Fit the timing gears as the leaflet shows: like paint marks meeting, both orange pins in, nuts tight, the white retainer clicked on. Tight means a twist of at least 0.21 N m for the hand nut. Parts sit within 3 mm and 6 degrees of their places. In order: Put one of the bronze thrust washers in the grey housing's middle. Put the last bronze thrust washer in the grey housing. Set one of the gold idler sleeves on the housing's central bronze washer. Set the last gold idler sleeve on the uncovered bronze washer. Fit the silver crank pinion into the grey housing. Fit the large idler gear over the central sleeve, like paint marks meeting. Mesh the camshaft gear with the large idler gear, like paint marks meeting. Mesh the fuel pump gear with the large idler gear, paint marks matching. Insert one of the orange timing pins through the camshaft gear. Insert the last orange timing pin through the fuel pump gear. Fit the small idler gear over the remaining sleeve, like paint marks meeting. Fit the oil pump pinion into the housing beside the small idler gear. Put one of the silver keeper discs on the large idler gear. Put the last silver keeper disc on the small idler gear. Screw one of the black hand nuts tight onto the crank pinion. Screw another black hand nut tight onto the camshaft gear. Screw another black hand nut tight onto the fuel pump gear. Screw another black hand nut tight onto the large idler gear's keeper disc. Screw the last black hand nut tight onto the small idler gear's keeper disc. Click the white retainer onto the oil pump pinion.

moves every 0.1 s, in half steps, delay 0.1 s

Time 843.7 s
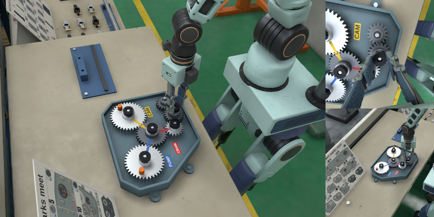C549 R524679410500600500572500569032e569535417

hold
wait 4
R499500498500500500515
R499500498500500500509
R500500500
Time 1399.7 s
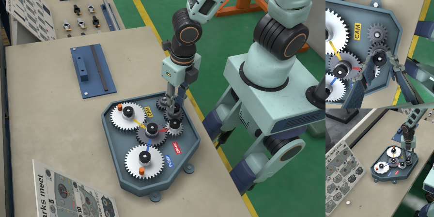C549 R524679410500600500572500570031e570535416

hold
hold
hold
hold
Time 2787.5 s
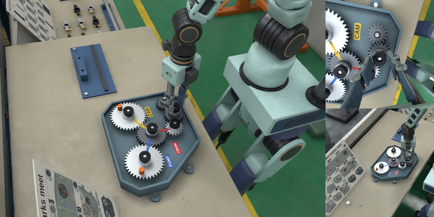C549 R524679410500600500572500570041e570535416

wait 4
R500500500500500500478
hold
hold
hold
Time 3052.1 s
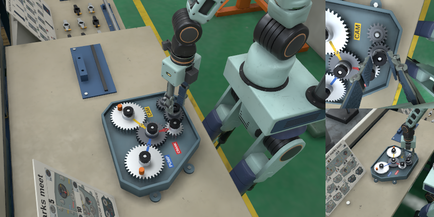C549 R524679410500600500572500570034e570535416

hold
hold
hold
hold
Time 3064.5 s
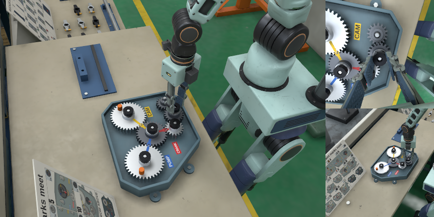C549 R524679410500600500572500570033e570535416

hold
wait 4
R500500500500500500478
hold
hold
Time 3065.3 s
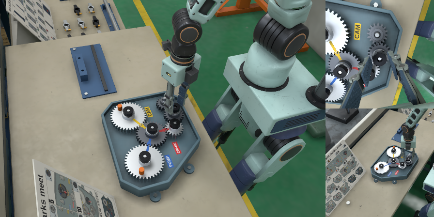C549 R524679410500600500572500570040e570535416

hold
hold
hold
hold
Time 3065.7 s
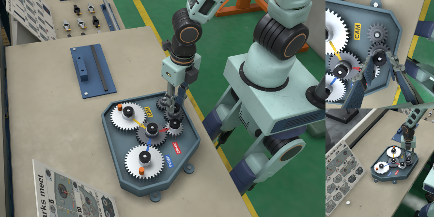C549 R524679410500600500572500570031e570535416

hold
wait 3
R500500500500500500515
R500500500500500500509
hold
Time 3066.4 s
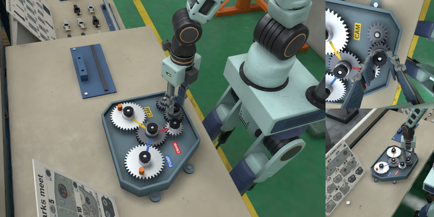C549 R524679410500600500572500570039e570535416

hold
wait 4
R500500500500500500478
hold
hold
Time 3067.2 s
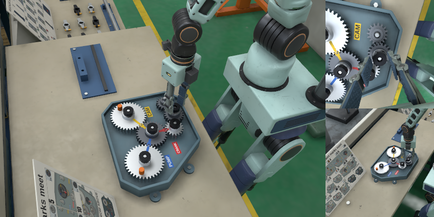C549 R524679410500600500572500570037e570535416

hold
hold
hold
hold
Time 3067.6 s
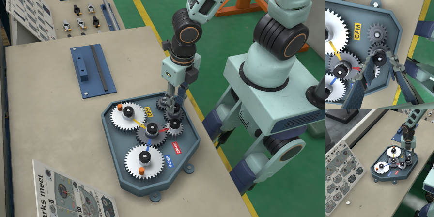C549 R524679410500600500572500570031e570535416

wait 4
R500500500500500500514
R500500500500500500509
hold
hold
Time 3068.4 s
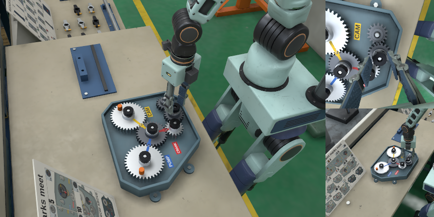C549 R524679410500600500572500570040e570535416

hold
hold
hold
hold
R500500500500500500478
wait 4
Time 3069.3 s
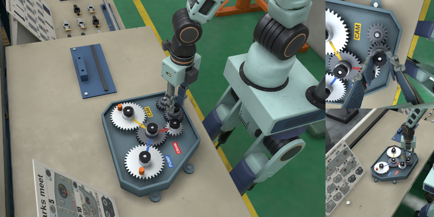C549 R524679410500600500572500570032e570535416

hold
hold
hold
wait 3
R500500500500500500514
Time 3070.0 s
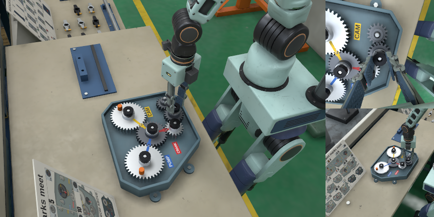C549 R524679410500600500572500570031e570535416

R500500500500500500509
hold
hold
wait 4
R500500500500500500478
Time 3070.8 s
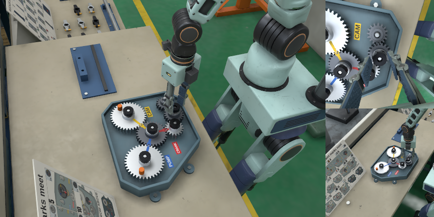C549 R524679410500600500572500570040e570535416

hold
hold
hold
hold
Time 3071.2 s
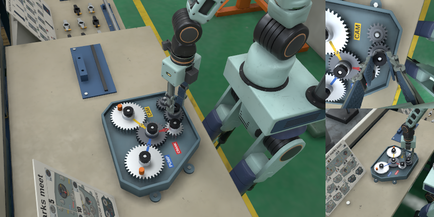C549 R524679410500600500572500570032e570535416

hold
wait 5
R500500500500500500515
R500500500500500500509
hold
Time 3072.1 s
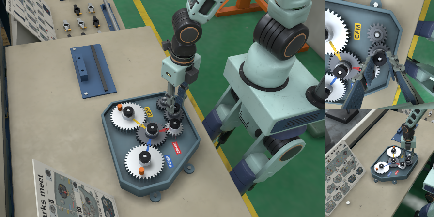C549 R524679410500600500572500570032e570535416

hold
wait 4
R500500500500500500478
hold
hold
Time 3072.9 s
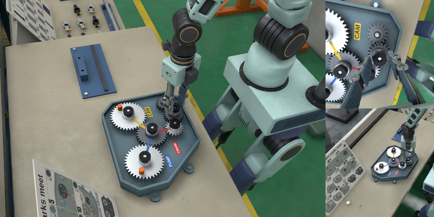C549 R524679410500600500572500570039e570535416

hold
hold
hold
hold
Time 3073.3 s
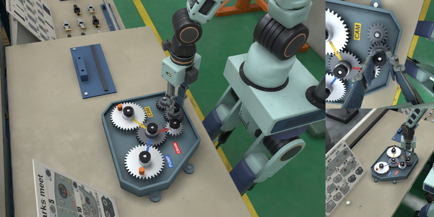C549 R524679410500600500572500570031e570535416

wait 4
R500500500500500500514
R500500500500500500509
hold
hold
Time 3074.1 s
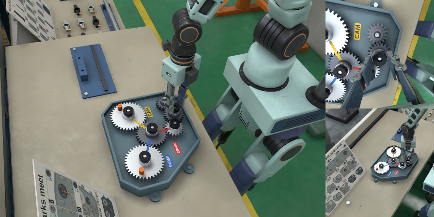C549 R524679410500600500572500570041e570535416

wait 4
R500500500500500500478
hold
hold
hold
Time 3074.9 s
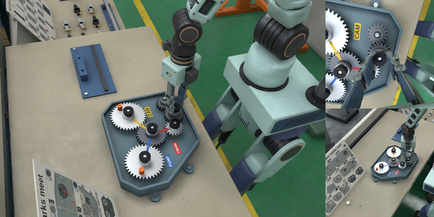C549 R524679410500600500572500570032e570535416

hold
hold
hold
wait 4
R500500500500500500514
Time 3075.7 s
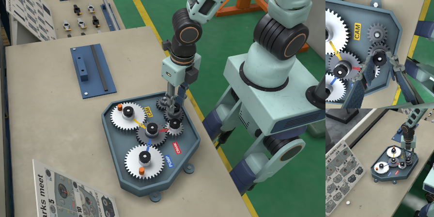C549 R524679410500600500572500570031e570535416

R500500500500500500509
hold
hold
hold
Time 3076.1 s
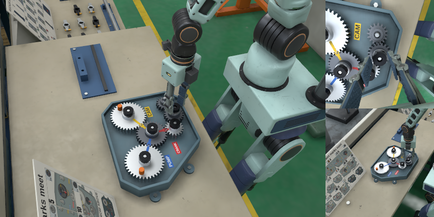C549 R524679410500600500572500570041e570535416

hold
hold
hold
R500500500500500500478
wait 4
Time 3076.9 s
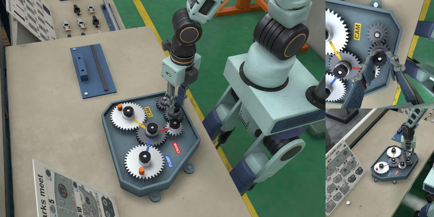C549 R524679410500600500572500570032e570535416

hold
hold
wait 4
R500500500500500500515
R500500500500500500509
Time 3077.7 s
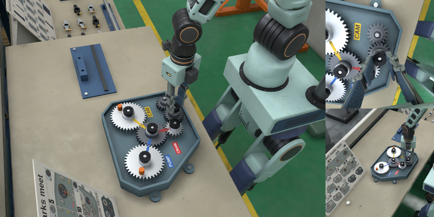C549 R524679410500600500572500570031e570535416

hold
hold
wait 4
R500500500500500500478
hold
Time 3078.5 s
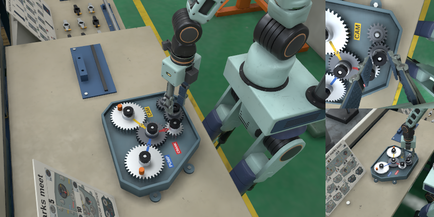C549 R524679410500600500572500570041e570535416

hold
hold
hold
hold
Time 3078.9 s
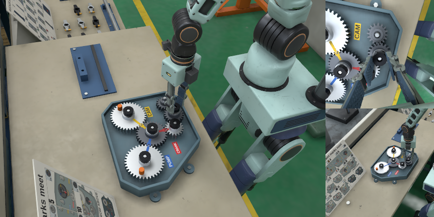C549 R524679410500600500572500570032e570535416

hold
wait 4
R500500500500500500515
R500500500500500500509
hold
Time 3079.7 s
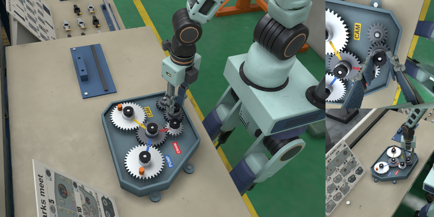C549 R524679410500600500572500570036e570535416

hold
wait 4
R500500500500500500478
hold
hold
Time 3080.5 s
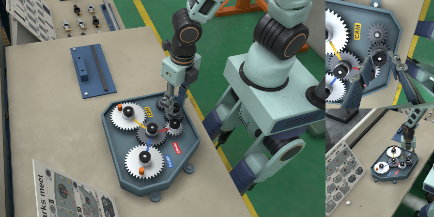C549 R524679410500600500572500570035e570535416

hold
hold
hold
hold
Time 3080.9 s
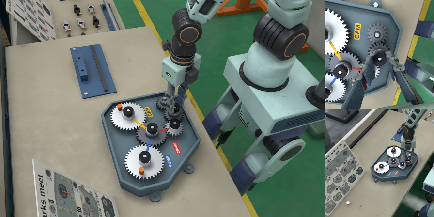C549 R524679410500600500572500570031e570535416

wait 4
R500500500500500500514
R500500500500500500509
hold
hold
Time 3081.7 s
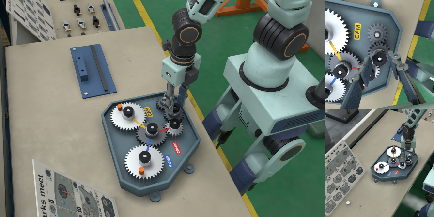C549 R524679410500600500572500570040e570535416

hold
hold
hold
hold
R500500500500500500478
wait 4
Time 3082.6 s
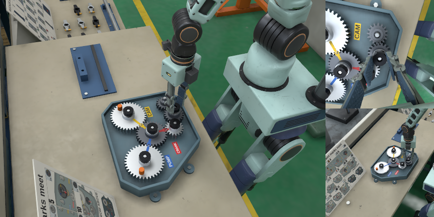C549 R524679410500600500572500570032e570535416

hold
hold
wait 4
R500500500500500500514
R500500500500500500509
